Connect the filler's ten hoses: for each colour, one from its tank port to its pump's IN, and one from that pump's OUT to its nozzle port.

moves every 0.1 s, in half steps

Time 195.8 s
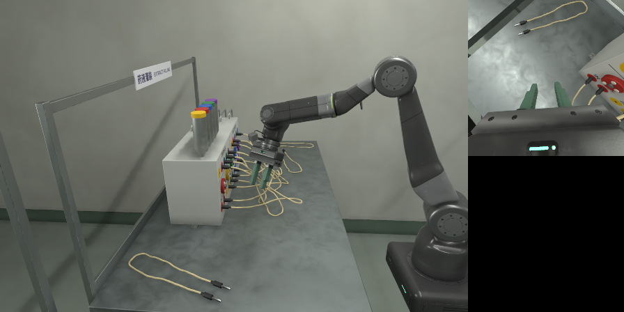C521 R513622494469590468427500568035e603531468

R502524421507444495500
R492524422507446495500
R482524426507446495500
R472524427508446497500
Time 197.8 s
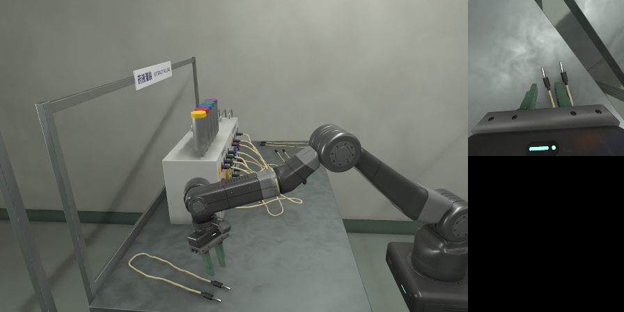C521 R479656434516598486432500426035e558568439

hold
hold
R502498502
R503498504
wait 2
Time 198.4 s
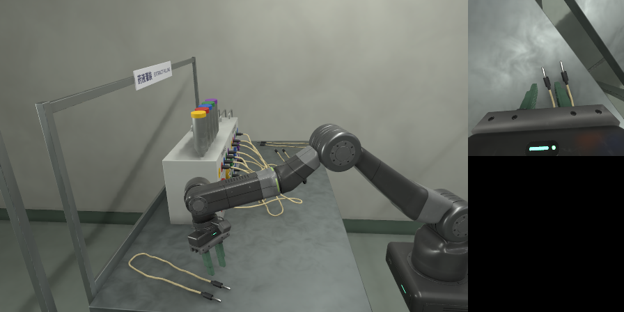C521 R479656435515598486432500426035e558568439

hold
R502504502495500495500
R502512502488502487500
R502522502479502477500
R502530502472502471500
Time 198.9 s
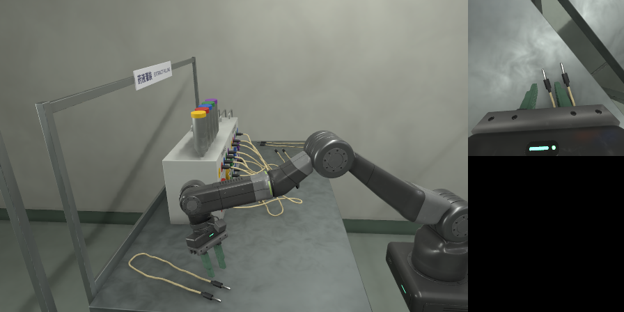C521 R479658435525594477432500427035e553575441

R503538504475502475500
R502540502479500481500
R502532500489500489500
R502524500
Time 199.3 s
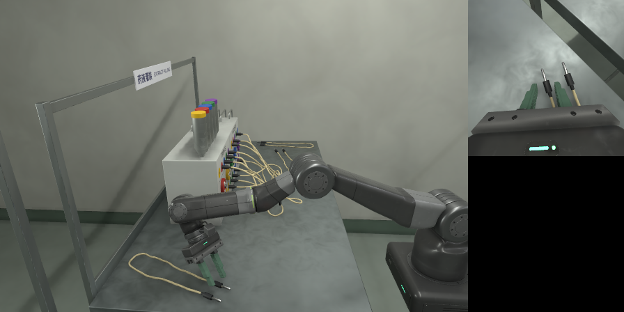C521 R479667435538585464431500427035e546590446

R504510499
hold
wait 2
R502498500500500500465
hold
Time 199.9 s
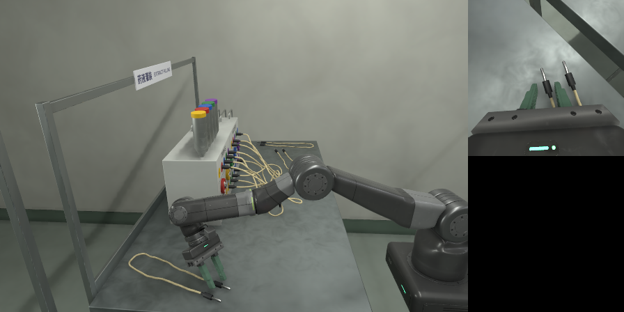C521 R479668435538585464431500427035e546591446

hold
hold
hold
hold
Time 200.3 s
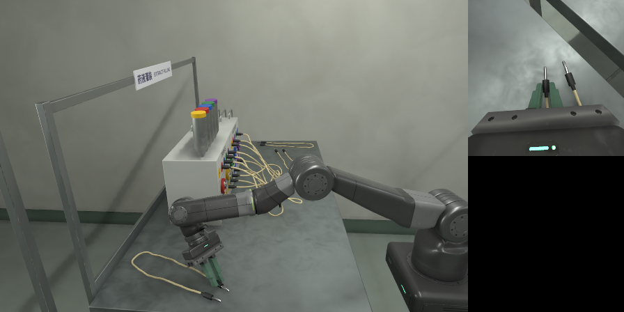C521 R479669435538585464431500427013e546591446

R502492502
R502480502503500504500
R502458502507502507500
R506434503511504511500
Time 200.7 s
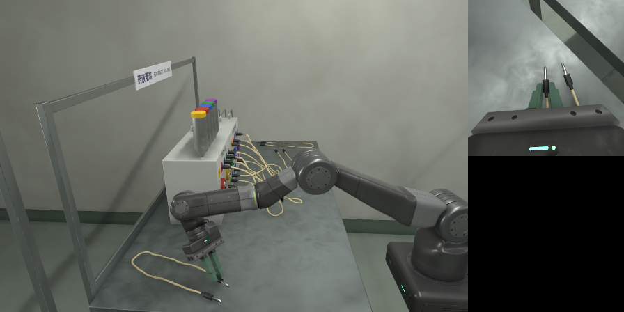C521 R480662435535587466430500428013e548586445

R518422518514512512500
R535422538511524511500
R550434556507536507500
R557454565504542503500
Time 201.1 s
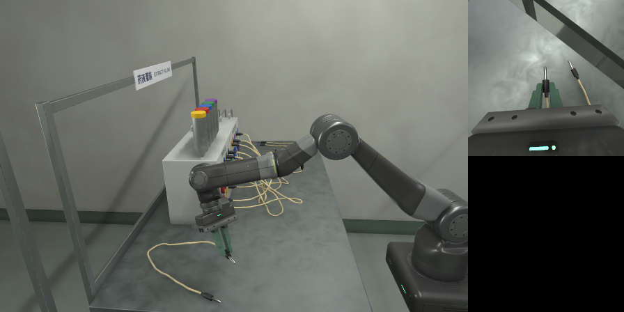C521 R486648443523592468419500441013e560564449

R559472569502546500500
R561482569500546498500
R564488570498546500500
R564490570498548500500
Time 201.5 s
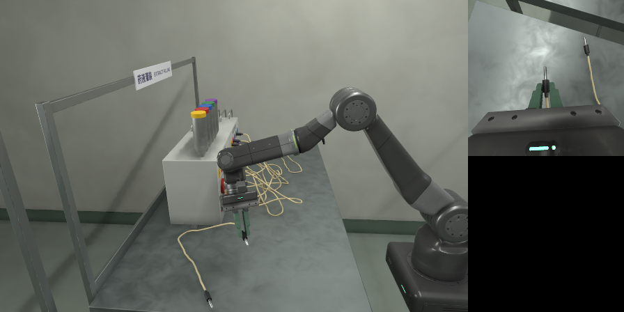C521 R499644458510592461404500473013e574549458

R562490571498548498500
R562490571496548499500
R560492571496548501500
R554492574498548500500
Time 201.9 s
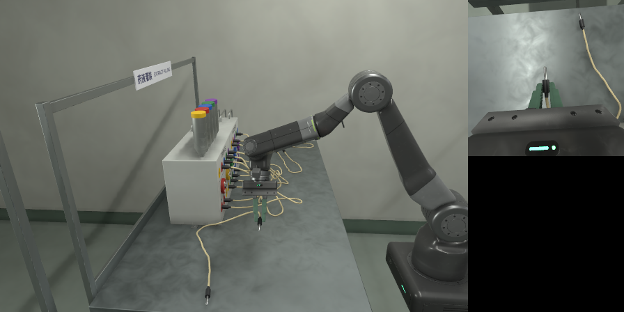C521 R514642476493590457401500516013e588539466

R546494577498550500500
R539496580496552501500
R533498582496552501500
R525500583498554502500
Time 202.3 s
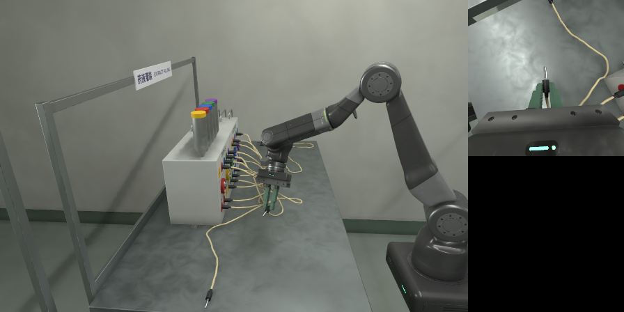C521 R522642494476589461415500553013e597535473

R515502587498554502500
R507504588498554502500
R499506587498554502500
R495506585499554504500
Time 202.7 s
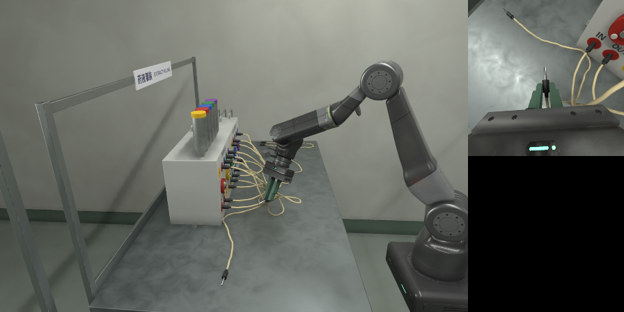C521 R523643514460587473445501583013e601534479

R491506588501552504500
R491506588501552504500
R487508586501554504500
R481512587501552504500
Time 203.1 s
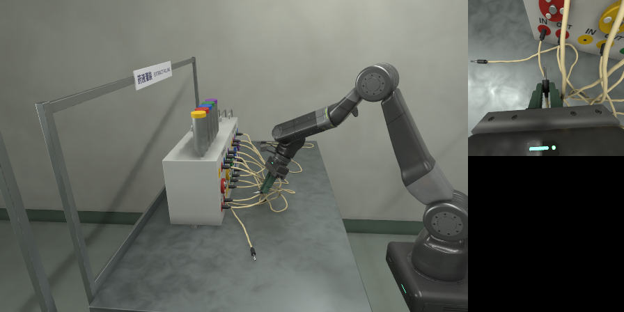C521 R520645534450586491482500598013e600536485

R468520583501548504500
R452530577501544504500
R437536561503534504500
R428540538502518502500
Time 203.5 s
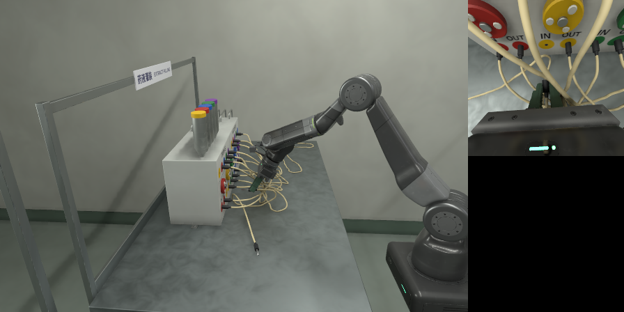C521 R510651549448585505510500600013e591544491

R438536518500508502500
R457526508
R478514501500500500500
hold
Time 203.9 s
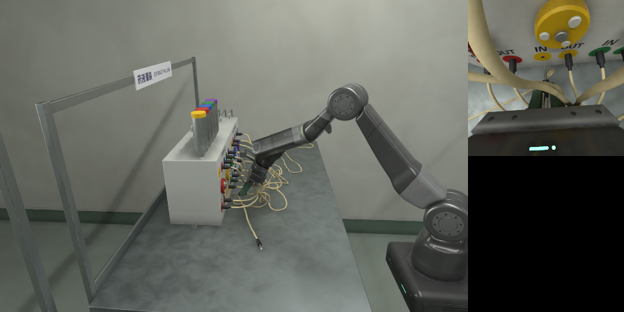C521 R499657552447585507514500599013e583552494

hold
hold
hold
R494498497
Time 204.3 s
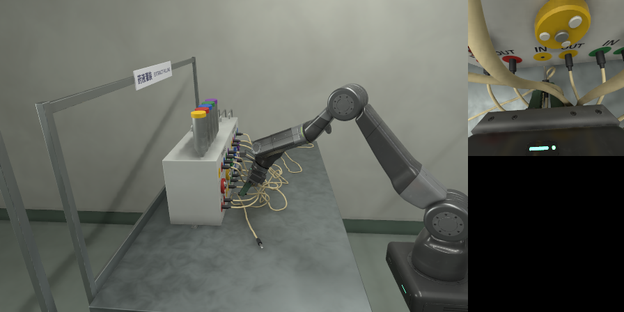C521 R499657552447585507514500599013e583552494

R486494498500498498500
R482494498
R478494499
R478494499
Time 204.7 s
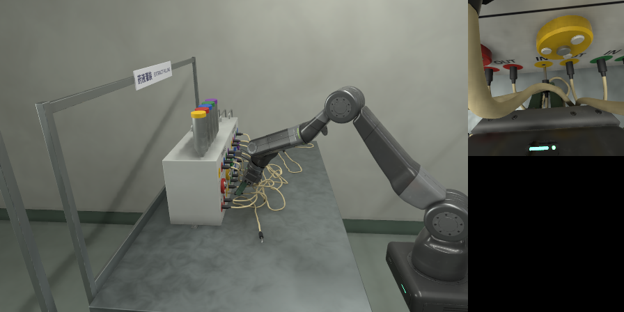C521 R495656552448585507514500599013e581554494

R480494499
R472496500
R458496502501498504500
R444496505503498510500
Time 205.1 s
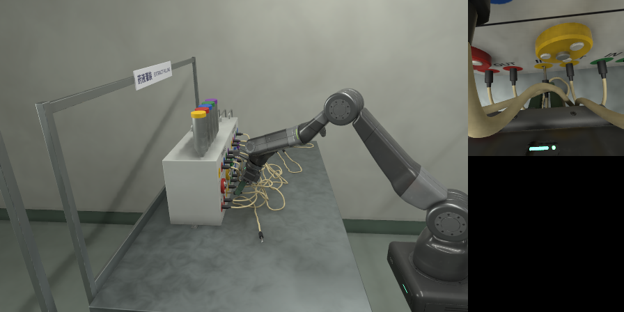C521 R494656552450586506513501599013e579556494

R432498507504500514500
R426498506504500512500
R428496506503500508500
R498502498500500500500 B500500500
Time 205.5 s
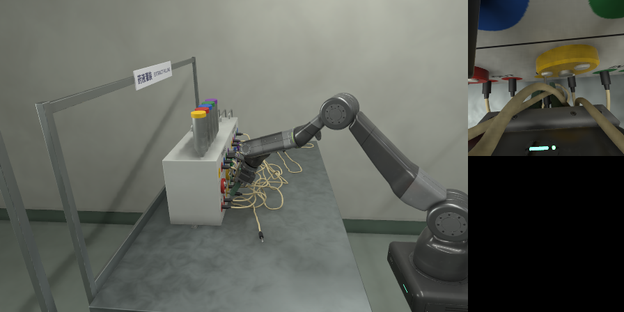C521 R489657553448585507514500599014e576559495

R500500498
hold
hold
hold
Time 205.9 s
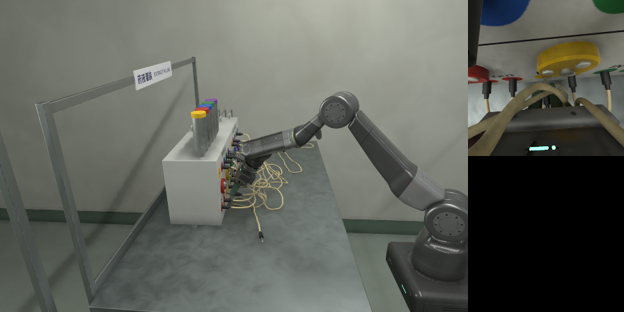C521 R489657553447584507514500599013e577558495

hold
R499498496
R503498496
R503498496
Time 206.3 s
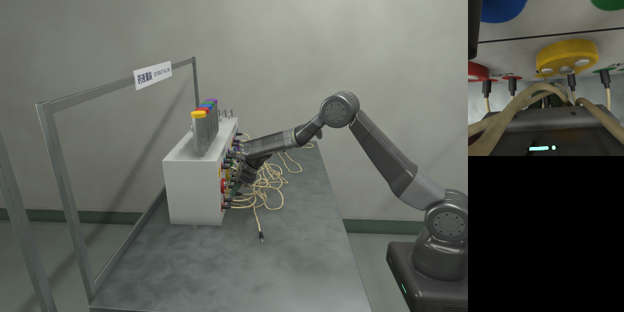C521 R489657553447584507514500599013e578557495

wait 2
R501498496
R503498496
hold
R502500498
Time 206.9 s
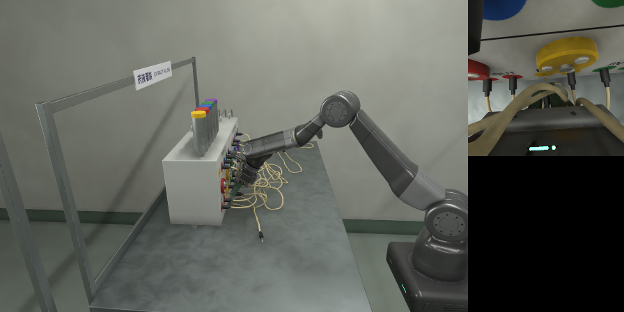C521 R490657553447584507514501599013e578557494

hold
hold
R505498495
R509498495
R509494495499498496500
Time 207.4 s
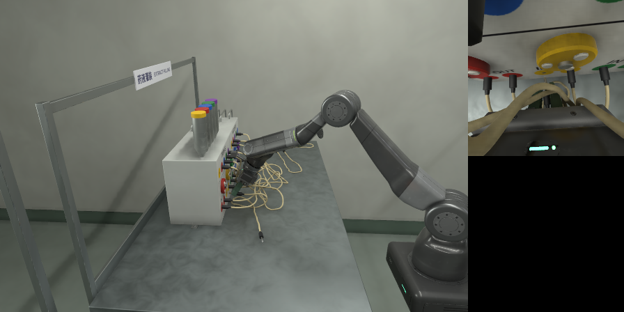C521 R491657553448585507514501599013e579557494

R507492495
R505494495
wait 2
R501496496500498498500
hold
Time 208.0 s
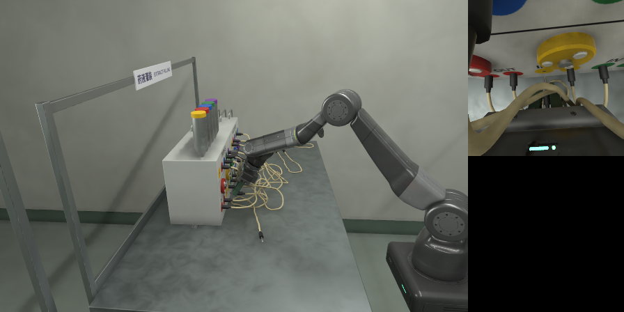C521 R492656552448585507514501599013e579556494

hold
R497494496500498500500
R494492497500498502500
R490494497
R488494498
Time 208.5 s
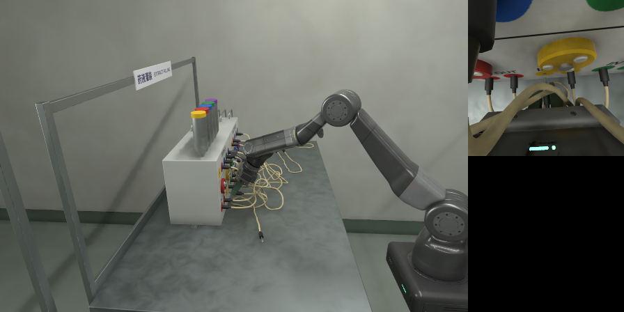C521 R490656552447584507513500599013e579556494

R488494498
R490494497
hold
hold
hold
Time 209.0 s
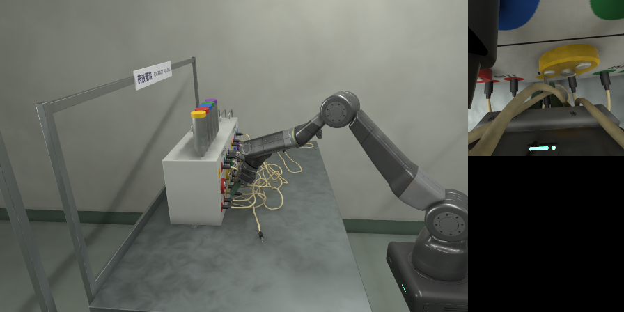C521 R489656553446584507513500599013e578557494

R494492499498500498500
R490490499498500500500
R488490498500498500500
R488490498500498500500
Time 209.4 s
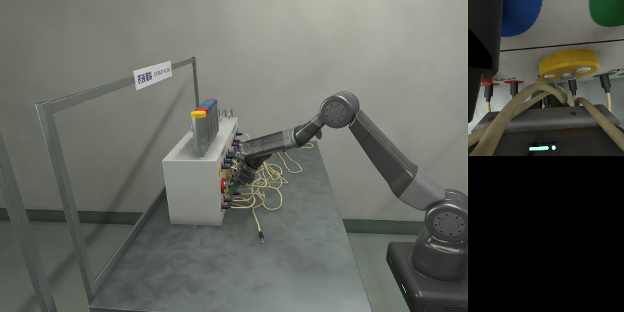C521 R487656553444582508514500599013e578557494

R488488498498498500500
R488488498
R490488497498498498500
hold
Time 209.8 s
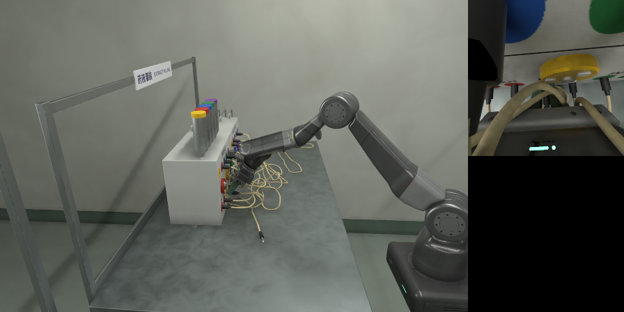C521 R486656553443581508514500599013e577558494

hold
hold
R494490499498498498513
hold
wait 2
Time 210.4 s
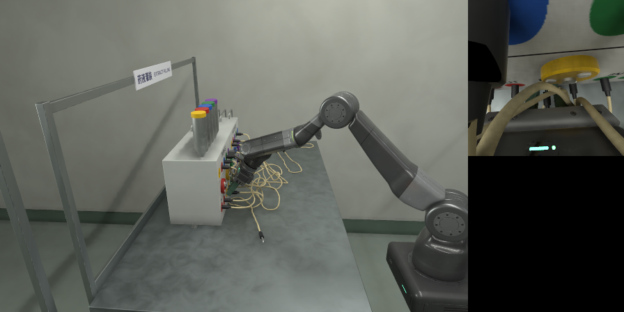C521 R485655553442581508513500599026e577558494

R498492498
R502492498
R508494497497498494500
R518496496
R524496495
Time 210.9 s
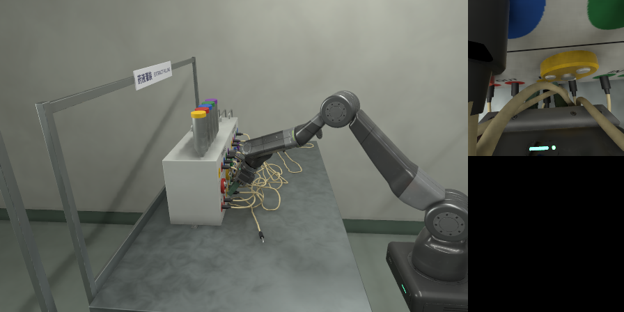C521 R487655553442581508513500599026e578557494

R526498495497498494500
R521500493499498494500
R515500494
R509498495
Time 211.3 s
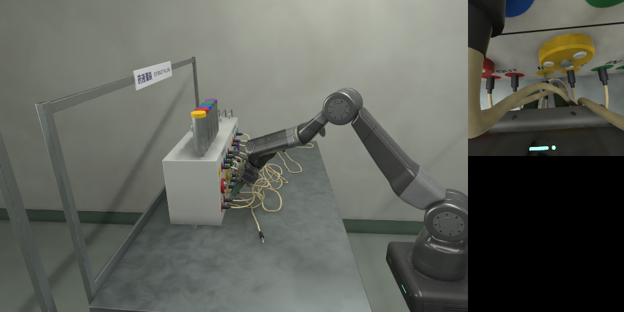C521 R491656552444583507513500599026e580555494

R506498497
hold
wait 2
R502498498500500500474
hold
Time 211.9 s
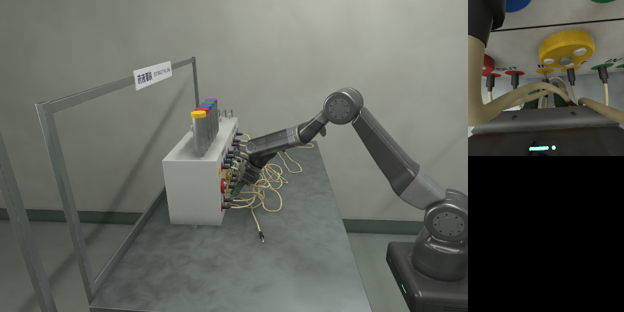C521 R492656552445583507513500599026e581555494

hold
hold
hold
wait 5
R499498494
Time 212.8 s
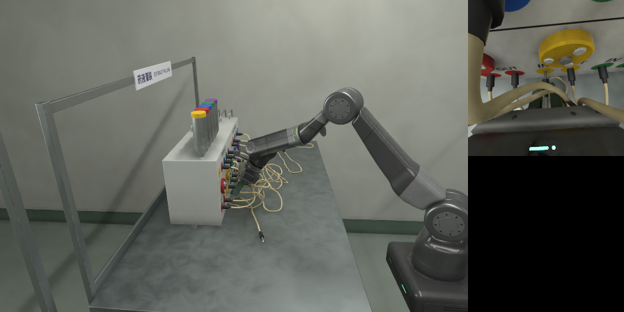C521 R492656552445583507513500599013e581555494

hold
hold
R487498496500498502500
R477498497501498504500
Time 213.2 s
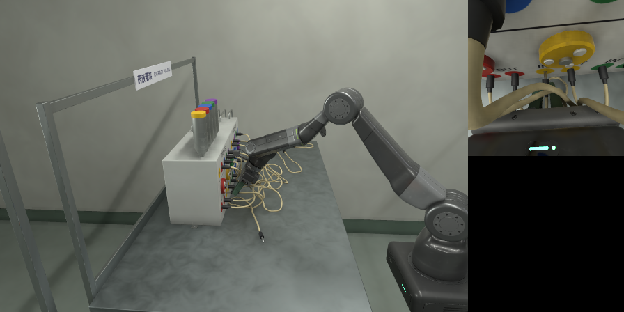C521 R491656552444583507513500599013e580555494

R468498500501498506500
R466498501501498506500
R460498501
R456498502500500502500
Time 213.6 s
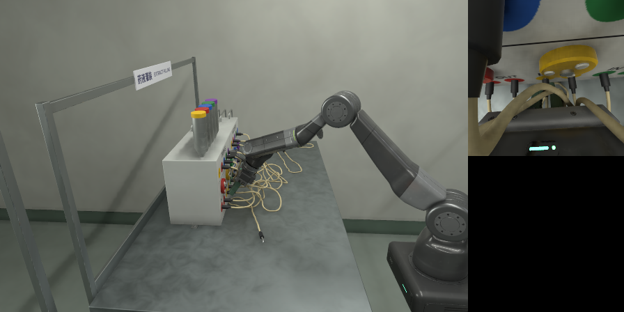C521 R487656553443582507513500599013e578557495

R464498499501500506500
R469498498501498510500
R469496498501498506500
R474498499500498500500
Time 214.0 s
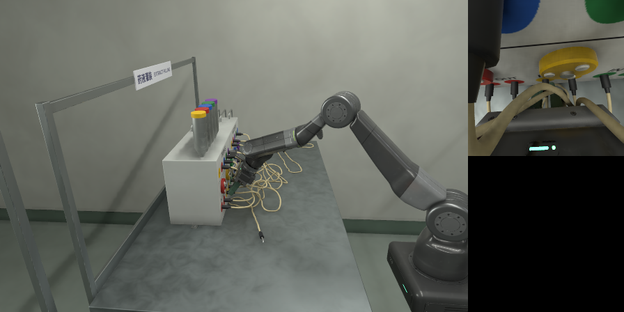C521 R487656553442581507513500599013e578558495

R491498495499498496500
R509496493499498496500
R511496490499498494500
hold
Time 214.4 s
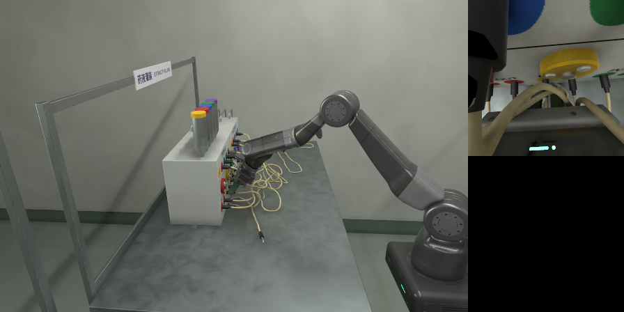C521 R487656553443582509514499599013e578556494

hold
R509498491497498496517
hold
hold
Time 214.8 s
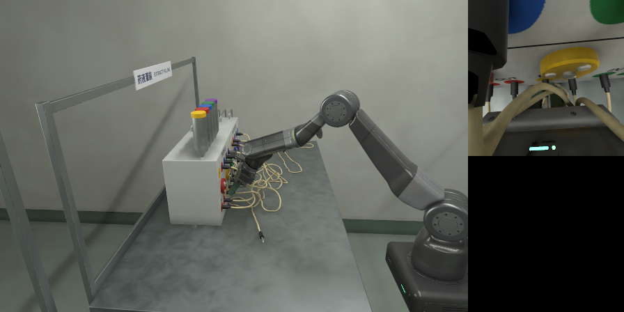C521 R487656553443582509514499599013e578556494

R511496491497496494500
hold
hold
R500502500
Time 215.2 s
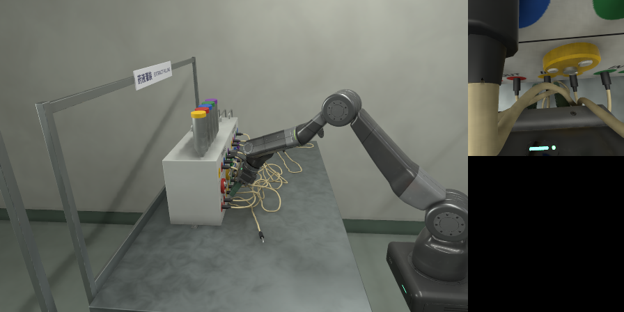C521 R489655552444583507513500599030e579556494

R510492499
R524480497
R548460494
R569444487500496498500
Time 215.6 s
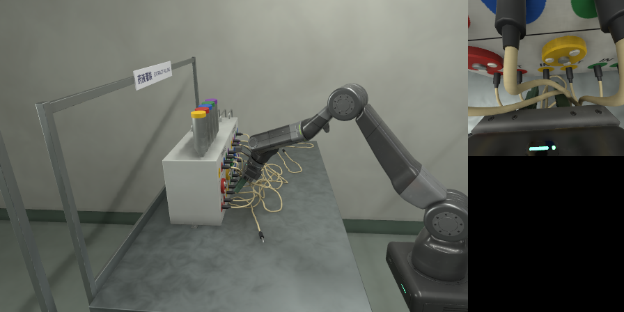C521 R494651551445583507513500599030e583551493

R583438475499488496500
R590442464499478494500
R582456449499464492500
R568476436498452488500
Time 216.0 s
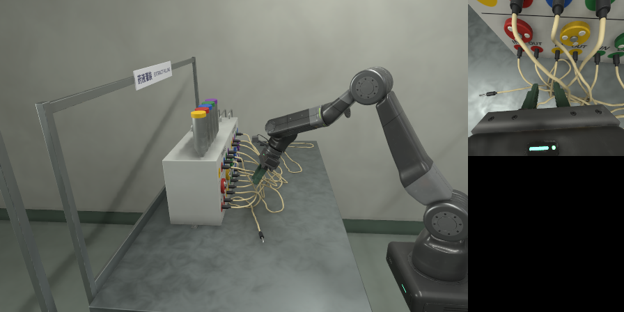C521 R514639542448585495491500600030e597539488

R556494432500444486500
R547502429502438488500
R545504425502438488500
R541502426504438487500
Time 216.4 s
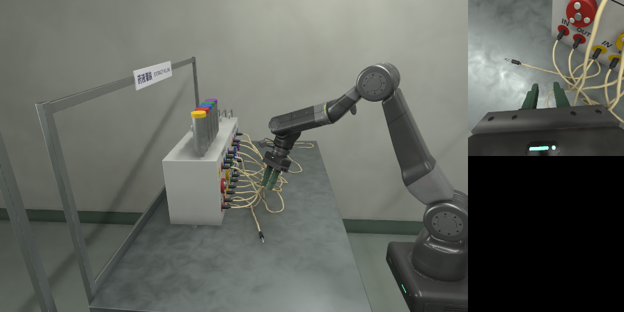C521 R524639527463590477448501585030e601536484

R531504429507438489500
R521506431507438489500
R509504432509436491500
R497504434509436493500
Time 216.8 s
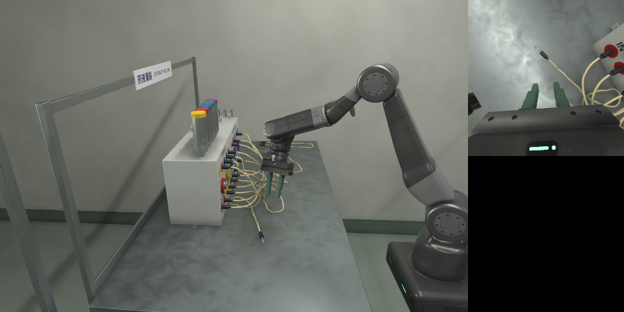C521 R527640512483594470414501551030e599536479

R489504433511438492500
R485506435511438494500
R483512436512438498500
R482520440512442498500
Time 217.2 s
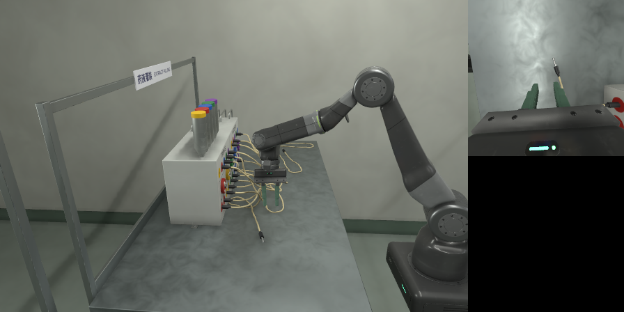C521 R524642499499596474401502511030e592537472

R478540455508456499500
R476558471504470501500
R480552488502486502500
R490532497
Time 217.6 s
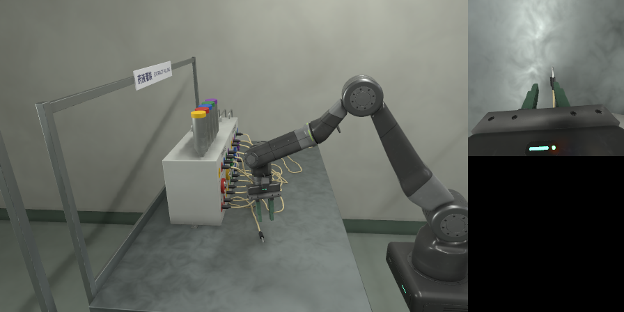C521 R519654492505598479401502486030e584542469

R498514500
hold
hold
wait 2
R498506500494500501500
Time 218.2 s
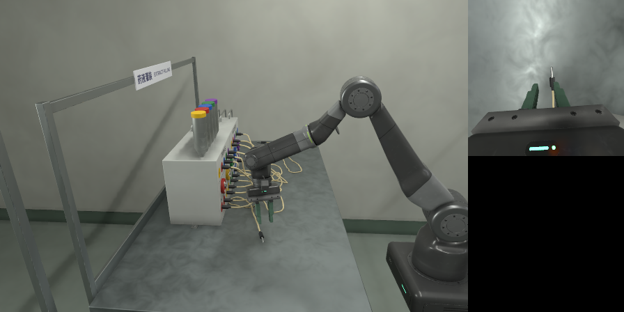C521 R519655492505598479401502487030e583543469

R494514501486500500500
R490526501475500497500
R488534502467502498500
R490542503469502498500
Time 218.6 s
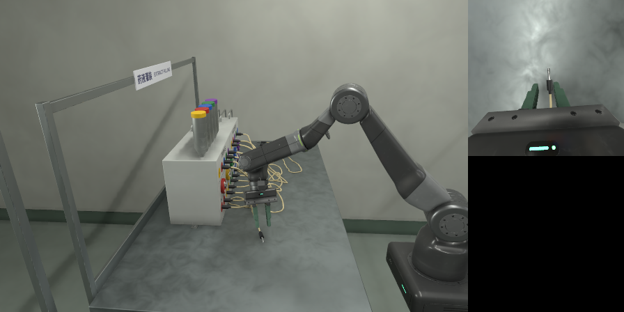C521 R517659493506594465401501487030e577550476

R494542501478500499500
R496534499488500500500
R500524500
R502512500
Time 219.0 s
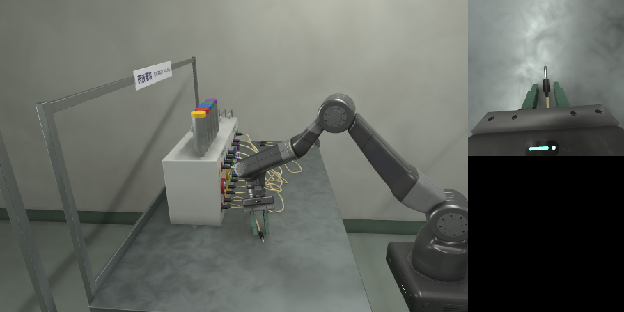C521 R515669493506588452401500487030e572557481

R502502498
hold
hold
R502498500500500500470
hold
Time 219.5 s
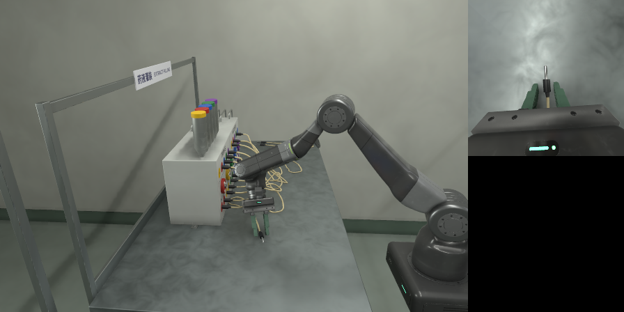C521 R515669493506588452401500487030e571557482

hold
hold
hold
hold
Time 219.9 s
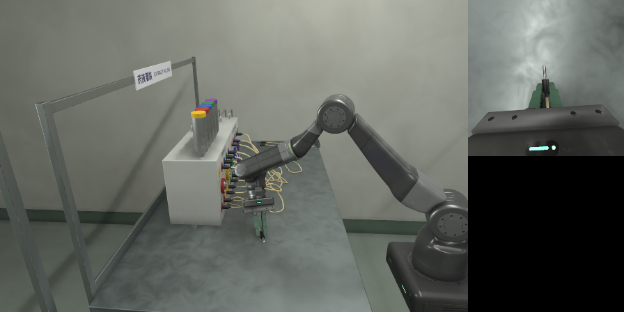C521 R515669493506588452401500487013e571557482

R502496498
R504486497
R508470497
R514444498500502500500
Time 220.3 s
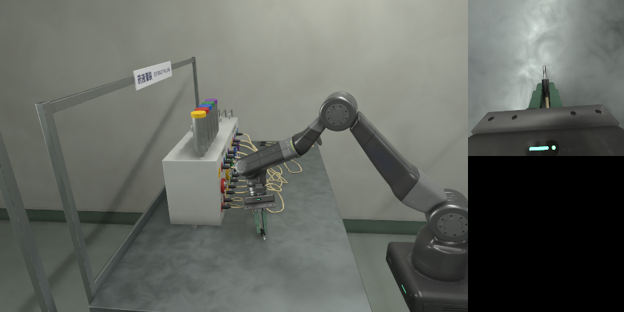C521 R516664493506588452401500488013e573555481

R520422499500506500500
R521408505500518500500
R516408512500534500500
R507426519500548500500
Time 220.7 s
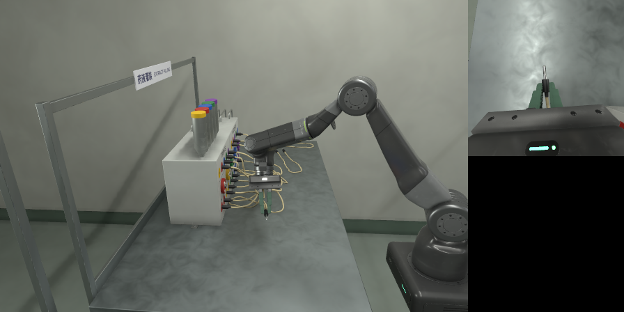C521 R519647495499588452400500502013e585544479

R497448525500556500500
R492462527500558500500
R492468529500560502500
R492468529500560502500
